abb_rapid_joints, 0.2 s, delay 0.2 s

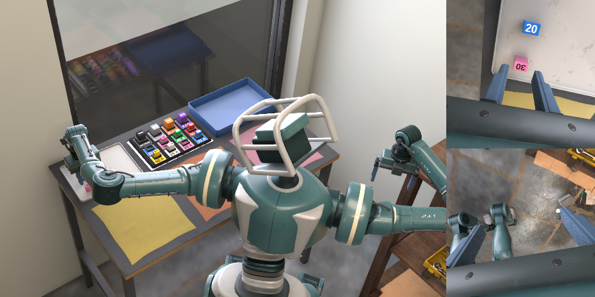R joints 94 79 -73 127 -77 105 -129, 327 -321 153, 0 0 -100, -1 -100 0, 110. L joints 73 131 -87 89 102 -81 11, 75 690 67, 0 -1 -100, 81 -59 1, 35. Torso joints 249. Base. Camera -1021 -112 1493, 69 19 -70, 30 -95 3
T_ROB_R: MoveAbsJ [93.8,79.0,-73.3,127.1,-76.6,105.4,-129.4], vmax, fine, tool0;
T_ROB_R: g_MoveTo 110.0;
T_ROB_L: MoveAbsJ [73.1,131.2,-86.9,89.1,101.8,-80.7,11.1], vmax, fine, tool0;
T_ROB_L: g_MoveTo 34.8;
Set_torso [249.3];
Set_base [0.0,0.0,0.0];

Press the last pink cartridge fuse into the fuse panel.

T_ROB_L: MoveAbsJ [73.3,131.0,-87.6,89.3,101.5,-80.1,11.4], vmax, fine, tool0;
Set_base [0.0,-0.1,0.0];
